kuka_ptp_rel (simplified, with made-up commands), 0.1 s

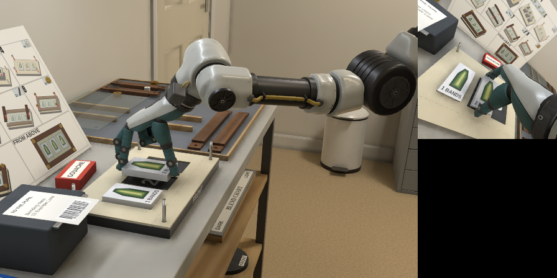R joints 39 10 59 -14 -66 38, 625 -387 55, 0 0 -100, 77 -64 1, 88, tips 15 -6 125, 23 97 127, 6 95 125, -10 42 56, -22 41 51. Torso joints 389. Base. Camera 875 440 434, -38 -85 -35, -92 40 3

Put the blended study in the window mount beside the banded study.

PTP_REL {A1 0.13, A2 -0.03, A3 -0.46, A4 -0.08, A5 0.32, A6 0.09}
GRIP(72.7)
